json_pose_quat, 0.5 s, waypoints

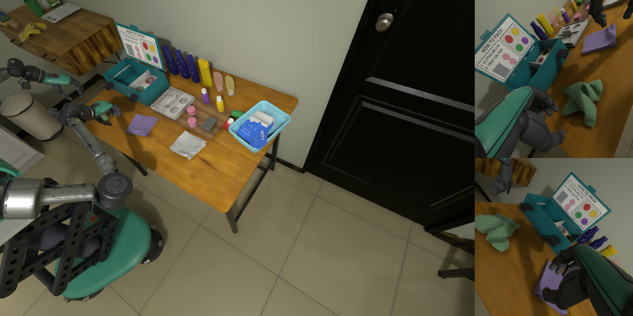R 501 -34 824, 14 5 -99, 93 34 15, 34, tips 15 22 125, 21 71 125, 4 71 125, -13 71 122, -27 73 109. L 529 248 821, 0 1 -100, -83 56 1, 34, tips 15 -22 124, 21 -71 126, 4 -71 125, -13 -71 122, -28 -73 109. Base. Camera 230 -888 1528, 42 30 -86, 48 -87 -7
{"right": {"position": [0.501, -0.034, 0.824], "rotation": [0.044, 0.571, 0.817, 0.063], "gripper": 0.034, "thumb": [0.015, 0.022, 0.125], "index": [0.021, 0.071, 0.125], "middle": [0.004, 0.071, 0.125], "ring": [-0.013, 0.071, 0.122], "little": [-0.027, 0.073, 0.109]}, "left": {"position": [0.529, 0.248, 0.821], "rotation": [0.003, -0.468, 0.884, 0.006], "gripper": 0.034, "thumb": [0.015, -0.022, 0.124], "index": [0.021, -0.071, 0.126], "middle": [0.004, -0.071, 0.125], "ring": [-0.013, -0.071, 0.122], "little": [-0.028, -0.073, 0.109]}, "base": [0.000, 0.000, 0.000]}

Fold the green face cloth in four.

{"right": {"thumb": [0.015, 0.022, 0.124], "middle": [0.004, 0.072, 0.125]}, "left": {"position": [0.522, 0.243, 0.818], "rotation": [0.003, -0.508, 0.861, 0.005], "gripper": 0.028, "thumb": [0.015, -0.025, 0.124], "index": [0.021, -0.069, 0.125], "middle": [0.004, -0.070, 0.125], "ring": [-0.013, -0.070, 0.122], "little": [-0.028, -0.072, 0.109]}}
